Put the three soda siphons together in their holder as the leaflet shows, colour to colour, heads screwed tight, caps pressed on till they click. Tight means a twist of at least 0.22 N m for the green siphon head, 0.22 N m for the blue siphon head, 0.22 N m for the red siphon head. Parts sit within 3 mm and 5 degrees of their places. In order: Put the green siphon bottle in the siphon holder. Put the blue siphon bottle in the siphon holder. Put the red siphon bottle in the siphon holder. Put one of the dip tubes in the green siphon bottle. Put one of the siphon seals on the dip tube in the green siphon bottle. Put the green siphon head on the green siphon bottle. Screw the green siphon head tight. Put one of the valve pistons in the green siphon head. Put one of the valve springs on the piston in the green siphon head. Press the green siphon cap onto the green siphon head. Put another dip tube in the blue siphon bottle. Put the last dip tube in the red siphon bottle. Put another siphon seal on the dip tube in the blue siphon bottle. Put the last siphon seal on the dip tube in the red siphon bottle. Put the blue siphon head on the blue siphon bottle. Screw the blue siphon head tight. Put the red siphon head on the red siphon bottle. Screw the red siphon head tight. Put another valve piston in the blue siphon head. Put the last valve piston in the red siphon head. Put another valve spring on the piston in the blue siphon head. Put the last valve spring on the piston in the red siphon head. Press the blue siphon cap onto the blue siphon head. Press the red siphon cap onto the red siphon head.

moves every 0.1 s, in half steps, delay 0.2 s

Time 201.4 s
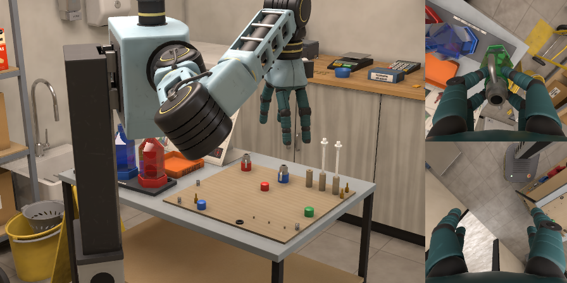C519 R533589522500600500475500597111t519434631i519566631m481566631r481434631e492569467 L391657765500600499401500516014t520515629i519485630m481490629r481511629e410600691

Lt498472484i501543467m501536473r501463472
L499498498500508500500i501543466m501536473r501463472
L499498498500522500500i501543467m501536473r501463472
L499498498500534500500i501543467m501536473r501463472
L501500497502542499500i501543467m501536473r501463472
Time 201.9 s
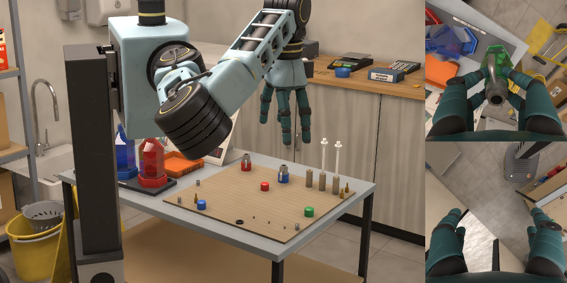C519 R533589522500600500475500597111t519434631i519566631m481566631r481434631e492569467 L391657765500600499402500520014t520515629i519485630m481490629r481511629e410600691

L501500497502544499500i501543467m501536473r501463472
L501500497500546500500i501543467m501535473r501463472
L499500498500546500500i501543467m502535474r502463472
L499500498500546500500i501543467m502535474r502463472
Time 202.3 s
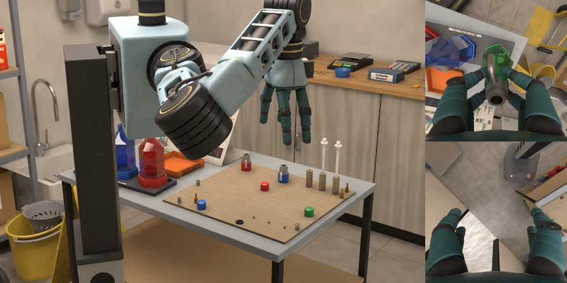C519 R533589522500600500475500597111t519434631i519566631m481566631r481434631e492569467 L391657765500600500410500543014t520514629i519485630m481490629r481511629e409599691

L499500498500546500500i501543467m502535474r502463472
L499500498500546500500i502543467m502535474r502463472
L499500498500538500500t498474484i500543468m500536471r500462470
L499500498502526499500
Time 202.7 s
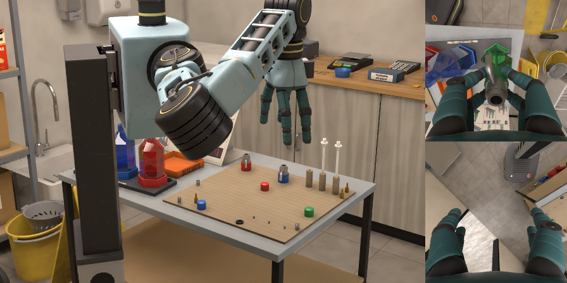C519 R533589522500600500475500597111t519434631i519566631m481566631r481434631e492569467 L391657765500600499424501565012t521513629i519485630m481491629r481511629e409598691

hold
hold
hold
L499498496501502502500
